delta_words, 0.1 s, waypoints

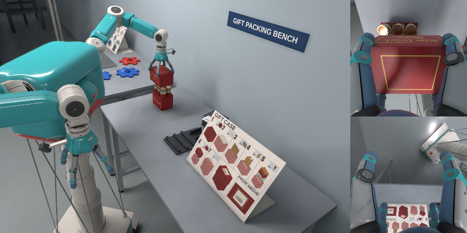R -236 529 522, -1 100 1, 20 -1 98, 126, tips 0 -73 123, 72 0 123, 0 72 123, -72 0 123. L -64 638 1463, 1 100 -1, 97 -1 -24, 126, tips 0 75 121, 76 0 121, 0 -76 121, -78 0 120. Base. Camera 916, 2 56 83, 100 -4 0

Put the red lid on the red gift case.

R right 1 near 1 tipaway 0t500500500 L right 5 down 17 away 39 cw 2 tipleft 1 close 3t500497501i496502502m502505502r503501501
